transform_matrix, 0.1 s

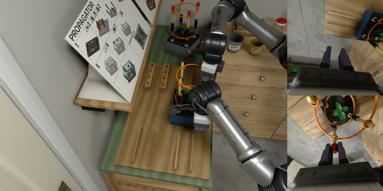R 464 -126 353, 0 -1 -100, -50 -86 1, 18. L 537 75 326, -2 0 -100, -26 -97 1, 24. Base. Camera 726 545 1093, 1 -63 -77, -100 7 -7
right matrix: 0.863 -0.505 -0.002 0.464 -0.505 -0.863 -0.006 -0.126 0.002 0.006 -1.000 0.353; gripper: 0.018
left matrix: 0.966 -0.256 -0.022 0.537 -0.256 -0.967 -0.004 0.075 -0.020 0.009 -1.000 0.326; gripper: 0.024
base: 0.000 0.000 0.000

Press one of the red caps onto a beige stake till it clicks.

right matrix: 0.864 -0.504 0.003 0.464 -0.504 -0.864 -0.002 -0.127 0.003 0.000 -1.000 0.352; gripper: 0.000
left matrix: 0.966 -0.256 -0.022 0.537 -0.256 -0.967 -0.005 0.076 -0.020 0.010 -1.000 0.326
